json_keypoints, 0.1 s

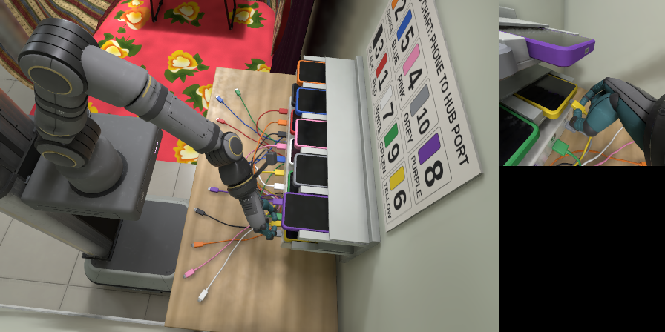R 526 -110 143, 60 0 -80, 5 -100 4, 3, tips 16 27 90, 15 49 92, 5 37 54. Base. Camera 459 -325 832, -1 46 -89, 99 10 4
{"arm": {"points": [453.7, -110.0, 238.6, 525.6, -98.4, 142.5, 526.8, -121.9, 143.3], "thumb": [15.9, 26.9, 90.4], "index": [15.2, 48.5, 91.8], "middle": [5.2, 37.4, 53.9]}, "base": [0.0, 0.0, 0.000]}

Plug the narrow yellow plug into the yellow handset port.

{"arm": {"points": [455.6, -108.0, 237.8, 526.1, -100.4, 140.5, 527.2, -120.3, 141.8], "thumb": [16.7, 31.0, 88.8], "index": [15.5, 45.0, 90.0], "middle": [5.2, 37.7, 53.8]}}
